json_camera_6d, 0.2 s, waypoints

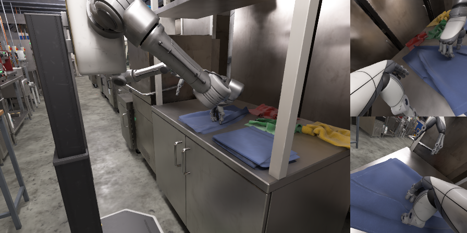R 243 25 1138, 2 95 32, -41 -29 86, 37, tips 14 24 134, 25 77 135, 7 78 135, -11 78 131. L 74 -152 1297, 2 94 33, -96 11 -26, 104, tips 9 10 133, 25 -112 135, 6 -112 135, -11 -113 131. Base. Camera 1280, -2 -95 -32
{"right": {"position": [0.243, 0.025, 1.138], "rotation": [-0.910, 0.152, -0.385, -0.414, -0.287, 0.864], "gripper": 0.037, "thumb": [0.014, 0.024, 0.134], "index": [0.025, 0.077, 0.135], "middle": [0.007, 0.078, 0.135], "ring": [-0.011, 0.078, 0.131]}, "left": {"position": [0.074, -0.152, 1.297], "rotation": [0.282, 0.311, -0.907, -0.959, 0.110, -0.261], "gripper": 0.104, "thumb": [0.009, 0.010, 0.133], "index": [0.025, -0.112, 0.135], "middle": [0.006, -0.112, 0.135], "ring": [-0.011, -0.113, 0.131]}, "base": [0.000, 0.000, 0.000]}

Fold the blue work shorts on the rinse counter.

{"right": {"position": [0.244, 0.025, 1.138], "rotation": [-0.906, 0.157, -0.394, -0.424, -0.289, 0.858], "gripper": 0.037, "thumb": [0.015, 0.025, 0.135], "index": [0.025, 0.077, 0.136], "middle": [0.007, 0.078, 0.135], "ring": [-0.011, 0.078, 0.131]}, "left": {"position": [0.074, -0.152, 1.297], "rotation": [0.282, 0.312, -0.907, -0.959, 0.111, -0.261], "gripper": 0.104, "thumb": [0.009, 0.010, 0.133], "index": [0.025, -0.111, 0.135], "middle": [0.006, -0.113, 0.135], "ring": [-0.011, -0.112, 0.131]}, "base": [0.000, 0.000, 0.000]}
